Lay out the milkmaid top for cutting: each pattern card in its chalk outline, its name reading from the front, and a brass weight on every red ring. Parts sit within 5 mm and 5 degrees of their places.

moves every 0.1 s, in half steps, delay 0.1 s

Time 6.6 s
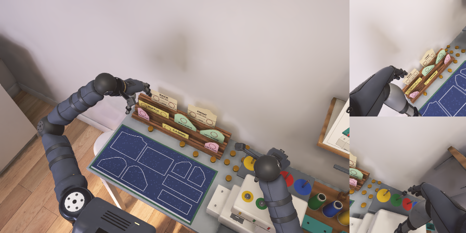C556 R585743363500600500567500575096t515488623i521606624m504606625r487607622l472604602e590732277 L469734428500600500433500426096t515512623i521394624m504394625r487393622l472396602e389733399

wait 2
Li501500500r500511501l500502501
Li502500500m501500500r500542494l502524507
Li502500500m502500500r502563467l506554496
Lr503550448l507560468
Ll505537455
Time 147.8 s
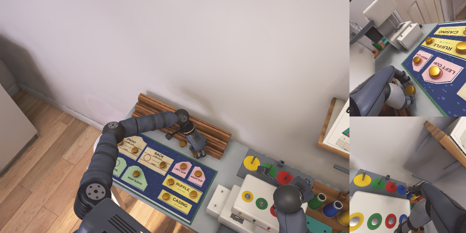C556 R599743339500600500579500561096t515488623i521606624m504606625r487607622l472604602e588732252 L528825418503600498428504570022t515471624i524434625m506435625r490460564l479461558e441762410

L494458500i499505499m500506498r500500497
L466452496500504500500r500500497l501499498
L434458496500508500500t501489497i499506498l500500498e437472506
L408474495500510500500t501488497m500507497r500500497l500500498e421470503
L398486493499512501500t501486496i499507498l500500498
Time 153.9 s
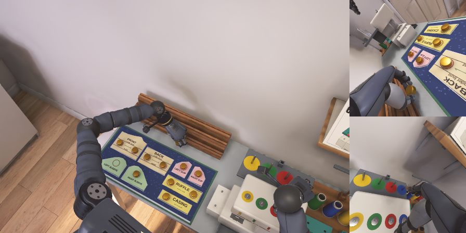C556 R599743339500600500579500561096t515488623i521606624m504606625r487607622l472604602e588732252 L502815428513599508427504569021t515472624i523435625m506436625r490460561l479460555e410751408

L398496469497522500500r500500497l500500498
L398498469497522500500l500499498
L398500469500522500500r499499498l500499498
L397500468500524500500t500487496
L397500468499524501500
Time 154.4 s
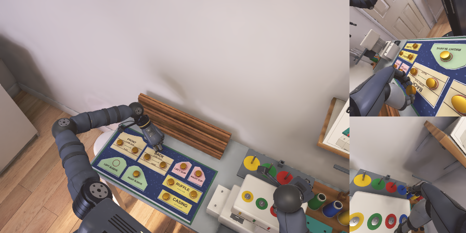C556 R599743339500600500579500561096t515488623i521606624m504606625r487607622l472604602e588732252 L474815420515599506443504582021t515472624i524436625m506437625r490459557l479460552e392740400

L397500468499522501500r500499499l500499499
L398500466499522501500
L399502468499522501500e462456465
L398506469499522501500r500498499e463466463
L402510471500522500500e473466468
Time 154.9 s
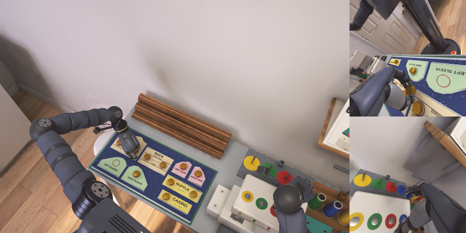C556 R599743339500600500579500561096t515488623i521606624m504606625r487607622l472604602e588732252 L447815411515599502462504592021t515472624i523436625m506437625r490458556l478459551e381727391

L420520476500518500500e482476478
L446530482499512501500
L472534493
L490534498501502501500t501490498i500504499m500505499
L500520500t500497499i500501499m500502499
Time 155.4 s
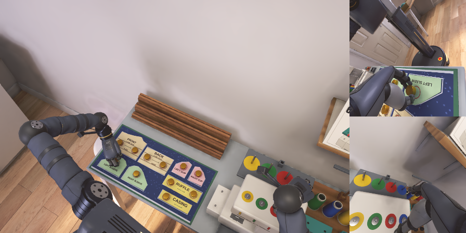C556 R599743339500600500579500561096t515488623i521606624m504606625r487607622l472604602e588732252 L431822406515599500472504596021t515472624i524436625m506437625r490457556l478459551e379725389

Lt500501500i500499500m500499500
Lt500502500i499498500m500498500
Lt500503500i500497500m500497500
L500500500i500497500m500497500
Li500497500m500497500
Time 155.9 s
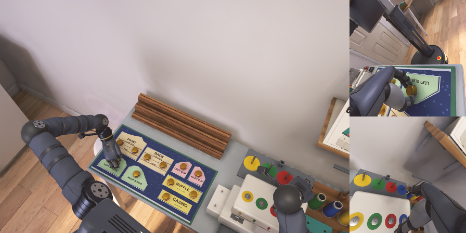C556 R599743339500600500579500561096t515488623i521606624m504606625r487607622l472604602e588732252 L431824406515599501473504596029t514476624i524432625m506433625r490457556l478459551e380726389

Lm500497500r500501502l501502503
Lr500502506l501502505
Li500499500r500502504l500501504
Lr500502506l500500502
Lr500501505l500500502
hold
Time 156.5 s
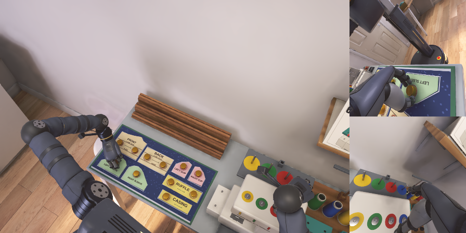C556 R599743339500600500579500561096t515488623i521606624m504606625r487607622l472604602e588732252 L431824406515599501473504596031t514476624i524430625m506430625r490460563l478460556e380726389

L500496500l500500502
L499480499r500500501l500500502
L499460499t501505500i500495500m500495500
L498442491t501512500i500488500m500488500
L492428486l501500501
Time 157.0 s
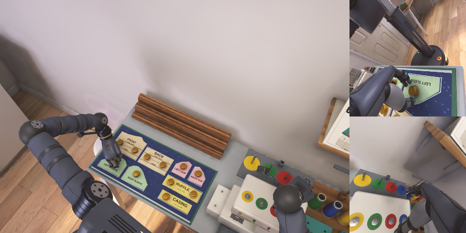C556 R599743339500600500579500561096t515488623i521606624m504606625r487607622l472604602e588732252 L431818406515599501473503596037t515479624i524427625m506427625r490460566l478461559e377722386

L489418480
L487414477
L486416473
L486422473
L488440478
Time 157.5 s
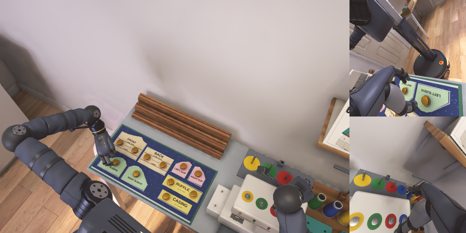C556 R599743339500600500579500561096t515488623i521606624m504606625r487607622l472604602e588732252 L428796400515599501473503596055t515488624i524418625m507418625r490460566l479461559e371711373

L493462487
L497482494
hold
hold
hold
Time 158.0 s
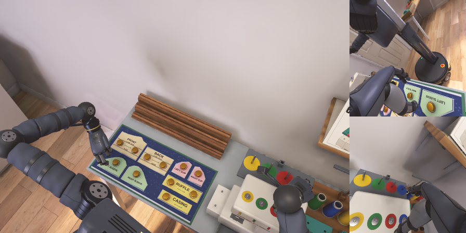C556 R599743339500600500579500561096t515488623i521606624m504606625r487607622l472604602e588732252 L426789398515599501473503596055t515488624i524418625m507418625r490460566l479461559e370709369

hold
hold
hold
hold
hold
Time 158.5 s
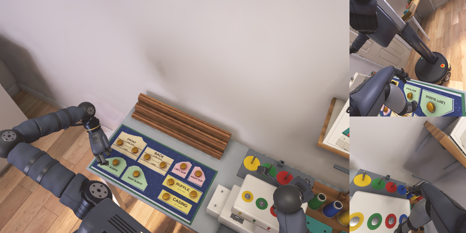C556 R599743339500600500579500561096t515488623i521606624m504606625r487607622l472604602e588732252 L426789398515599501473504596055t515488624i524418625m507418625r490460566l479461559e370709369

hold
hold
hold
hold
hold
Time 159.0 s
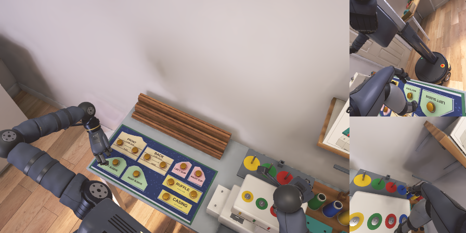C556 R599743339500600500579500561096t515488623i521606624m504606625r487607622l472604602e588732252 L426789398515599501473504596055t515488624i524418625m507418625r490460566l479461559e370709369

done
